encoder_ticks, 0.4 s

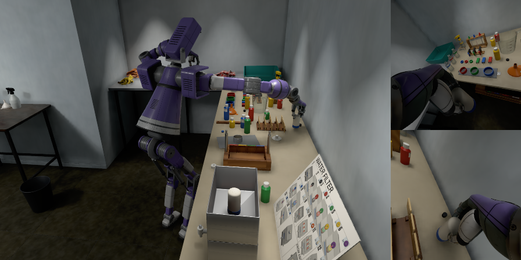R joints 114 74 -109 53 105 -36 -4, 524 -640 99, 1 0 -100, 94 -35 0, 35, tips 15 23 124, 23 73 125, 6 72 125, -10 40 59. L joints 128 60 -75 113 83 -82 39, 502 199 342, 0 0 -100, -97 26 0, 34, tips 15 -21 124, 24 -71 125, 6 -71 125, -10 -43 56. Torso joints 439. Base. Camera -1168 -1187 818, 69 58 -43, 63 -78 -4
3341,2892,806,2656,3242,1637,2005,35,15,23,124,23,73,125,6,72,125,-10,40,59,3499,2731,1191,3336,2989,1113,2493,34,15,-21,124,24,-71,125,6,-71,125,-10,-43,56,439,0,0,2048

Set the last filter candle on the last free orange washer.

3478,2955,856,2853,3073,1484,2112,20,16,47,117,22,60,122,6,59,121,-10,42,57,3499,2731,1191,3336,2989,1112,2493,20,17,-47,117,23,-58,122,6,-60,122,-10,-43,56,439,0,0,2048
